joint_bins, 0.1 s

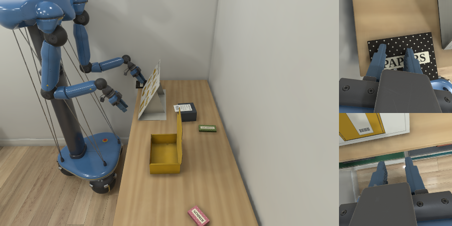R joints -5 -27 131 -3 -69 5, 390 -200 74, 57 0 -82, 1 -100 0, 35. L joints 21 -12 111 21 -70 -37, 468 283 30, 57 -14 -81, -25 -97 0, 34. Torso joints 693. Base. Camera 657 -1421 903, 2 81 -58, 100 -2 0

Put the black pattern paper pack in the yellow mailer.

128 128 128 128 128 128 94 127 127 135 126 124 131 94 128 128 128 128
